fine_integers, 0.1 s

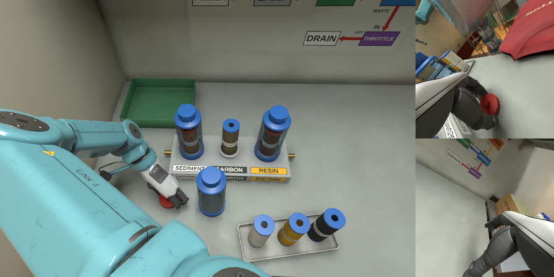R 460 -105 258, 0 0 -100, 100 0 0, 96, tips 15 -12 123, 21 106 124, 4 106 125. L 226 501 15, 0 0 -100, 0 100 0, 45, tips 15 -16 124, 21 -77 125, 4 -76 125. Base. Camera 71 256 671, 48 32 -82, 53 -85 -2
46040,-10542,25803,-22209,-22216,8,9600,1501,-1200,12308,2122,10562,12426,403,10632,12533,22633,50127,1482,24,31377,17,4506,1502,-1624,12450,2077,-7695,12539,377,-7566,12544,0,0,0

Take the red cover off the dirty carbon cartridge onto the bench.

46033,-10545,25796,-22206,-22218,13,9600,1500,-1198,12309,2123,10560,12426,403,10630,12534,22665,50142,1298,13,31380,37,3016,1653,-3021,12200,2077,-6740,12388,427,-7110,12391,12,-8,1
